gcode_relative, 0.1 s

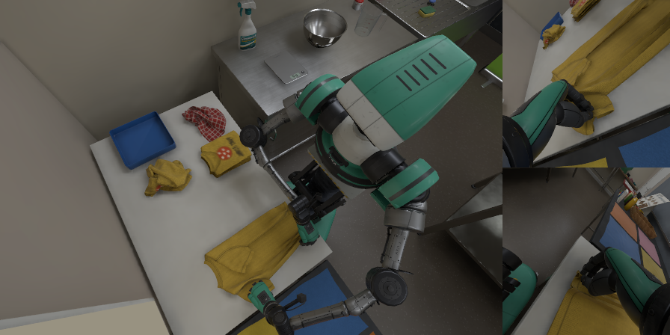R 263 152 835, 1 0 -100, -5 100 0, 0, tips 16 46 121, 21 58 125, 4 55 124, -12 52 122, -28 54 109. L 551 224 836, 0 0 -100, -5 100 0, 0, tips 14 -40 125, 21 -50 126, 5 -51 125, -12 -47 122, -27 -49 109. Base. Camera 619 154 1916, -28 -34 -90, -83 55 5

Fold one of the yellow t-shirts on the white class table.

T1 G91 G1 X-0.3 Y1.8 Z1.4 A0.4 B0.2 C0.0 S0.0
T2 G91 G1 X0.2 Y1.0 Z3.8 A0.2 B0.1 C0.0 S0.2
